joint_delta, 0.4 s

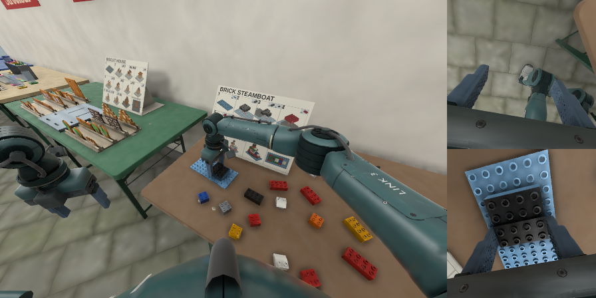R joints 81 -1 -93 55 85 -82 2, 539 30 801, 0 0 -100, -81 59 -1, 63. L joints 106 90 -107 129 -91 90 -125, 317 367 886, 0 0 -100, 27 -96 0, 85. Torso joints 322. Base. Head 0 40. Camera 114 0 1260, 77 0 -64, 0 -100 0

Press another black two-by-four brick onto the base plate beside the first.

R484492495479493513489490 L499498499497500499499500 B500500500
